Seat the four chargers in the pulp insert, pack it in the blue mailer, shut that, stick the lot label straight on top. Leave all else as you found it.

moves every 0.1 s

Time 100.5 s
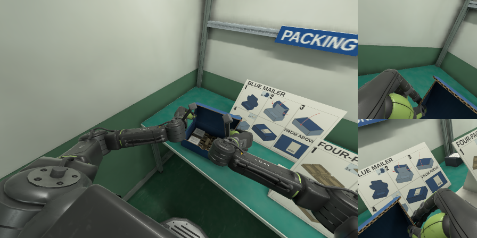C545 R561611341511555583599495491001t518535623i522553626m506549624r490543556l478542551e593590263 L517611368570555547552506415000t518462624i516446626m506455563r490457556l478458551e423598317

R486518485510493496500t493512495i500486494m500497499e496528481 L496518478508507492500t494484494
R487519487510493496500t492511495m500498499e496526480 L497519481507507493500t494485494i504524489
R487520489510493496500e496525480 L498521483507507493500i504524490
R489522490509493496500t491512495i496486494m500501500e496523479 L497522485507507494500
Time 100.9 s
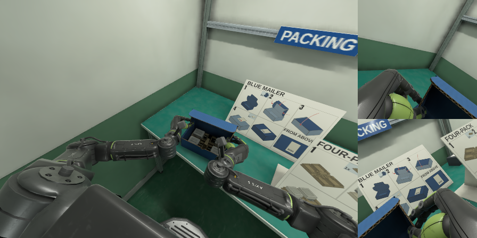C545 R558618335510541591599489493002t516533623i525554626m506547624r490543556l478542551e591601255 L514617363577540549549512414000t516464625i516445626m506455563r490457556l478458551e415601309

R492523490508493495500t495511496i496487495m499496497e496522477 L496524487507507494500i504524490e487511479
R495522492507494495500t496512496i496486495m500497498e497520477 L497524491506506495500e490514476
R497521493506494496500t498512496e497517479 L498523493505506496500i504523490e493514476
R498517496505495497500e497512483 L499519495504505497500e496511481
